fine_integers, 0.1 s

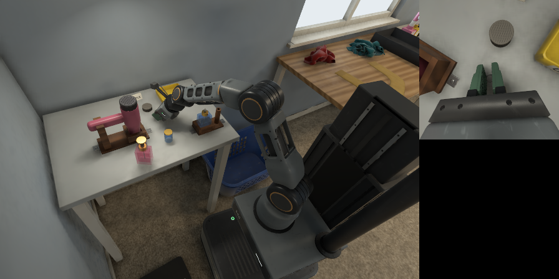R 376 -513 22, 49 -42 -76, -66 -75 0, 14. Base. Camera 488 230 721, -30 -59 -75, -93 35 9
37625,-51331,2194,25680,-9698,9410,1377,0,0,0

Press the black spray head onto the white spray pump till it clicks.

37620,-51335,2192,25680,-9698,9408,0,-1,0,1
